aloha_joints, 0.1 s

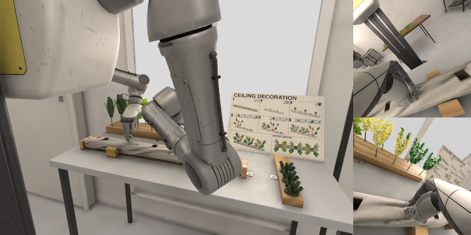R joints 12 14 -38 104 -16 -91 69, 554 -161 51, -1 2 -100, 88 -48 -1, 0, tips 17 39 135, 17 61 134, 7 47 76, -11 44 68. L joints 66 23 -80 64 107 -91 -125, 580 98 52, 0 -1 -100, 100 9 0, 3, tips 16 -36 135, 17 -64 136, 7 -47 80, -11 -44 71. Torso joints 890. Base. Camera -234 -334 397, 93 24 -27, 24 -97 0
[1.147, 0.408, -1.398, 1.123, 1.861, -1.588, -2.179, 0.03, 0.016, -0.036, 0.135, 0.017, -0.064, 0.136, 0.007, -0.047, 0.080, -0.011, -0.044, 0.071, 0.207, 0.239, -0.665, 1.818, -0.278, -1.587, 1.203, 0.00, 0.017, 0.039, 0.135, 0.017, 0.061, 0.134, 0.007, 0.047, 0.076, -0.011, 0.044, 0.068, 0.890, 0.000, 0.000, 0.000]

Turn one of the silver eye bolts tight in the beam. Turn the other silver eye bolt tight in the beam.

[1.187, 0.406, -1.430, 1.155, 1.866, -1.632, -2.232, 0.00, 0.017, -0.038, 0.134, 0.017, -0.062, 0.135, 0.007, -0.047, 0.080, -0.011, -0.044, 0.072, 0.238, 0.215, -0.676, 1.819, -0.323, -1.699, 1.285, 0.00, 0.017, 0.039, 0.134, 0.017, 0.062, 0.134, 0.007, 0.047, 0.077, -0.011, 0.044, 0.069, 0.890, 0.000, 0.000, 0.000]
